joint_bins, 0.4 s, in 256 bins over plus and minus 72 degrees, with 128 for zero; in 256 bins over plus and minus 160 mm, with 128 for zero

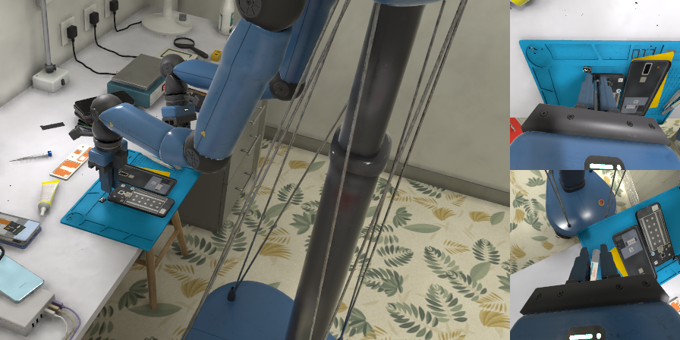R joints 1 -1 89 20 -108 14, 349 -146 69, -34 33 -88, 25 93 26, 22. L joints -22 10 77 0 -87 -168, 462 64 47, 0 0 -100, -16 -99 0, 13. Torso joints 764. Base. Camera -130 1092 989, 17 -79 -59, -94 -30 13

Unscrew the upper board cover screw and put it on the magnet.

128 128 128 128 128 128 59 128 128 128 128 128 128 0 128 128 128 128
